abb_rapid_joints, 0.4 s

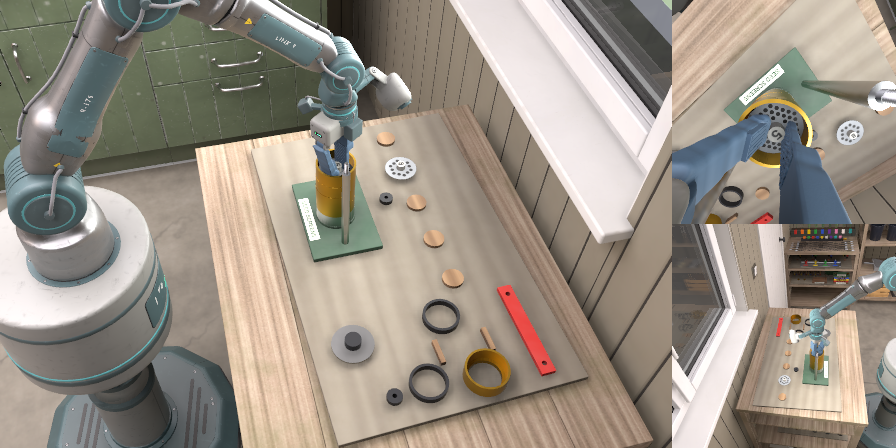R joints -18 29 104 1 46 61, 544 171 171, 1 2 -100, 69 72 3, 19. Torso joints 200. Base. Camera 492 -837 1182, 3 64 -77, 100 -4 0
MoveAbsJ [-18.0,28.7,103.6,1.4,46.5,60.9], vmax, fine, tool0;
g_MoveTo 18.5;
Set_torso [200.0];
Set_base [0.0,0.0,0.0];

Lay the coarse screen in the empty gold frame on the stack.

MoveAbsJ [-18.0,28.5,103.3,1.3,47.0,61.0], vmax, fine, tool0;
g_MoveTo 33.5;
